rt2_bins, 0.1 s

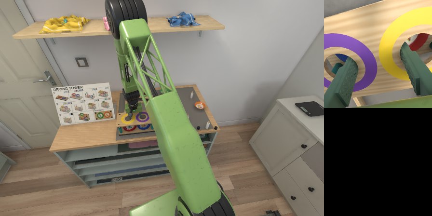R 762 53 104, 0 0 -100, 26 97 0, 62. Base. Camera 16 162 921, 66 -28 -69, -39 -92 0

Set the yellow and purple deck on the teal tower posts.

0 128 128 124 128 128 128 130 128 128 128
